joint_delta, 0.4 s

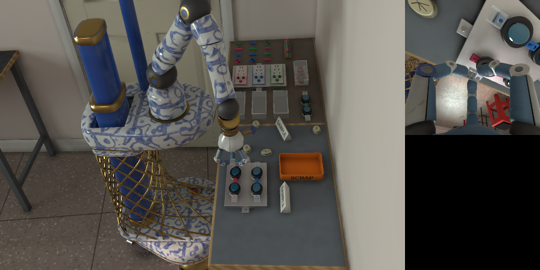R joints 21 26 -20 134 23 23 30, 311 -205 809, 0 0 -100, -1 -100 0, 20, tips 0 -17 132, 16 9 132, -16 8 132. Torso joints 500. Base. Camera 451 -1405 2035, -14 73 -67, 99 10 -11

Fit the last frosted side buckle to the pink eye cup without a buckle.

R485527517494524480522485t500501500i496499498m504499498 B500500500
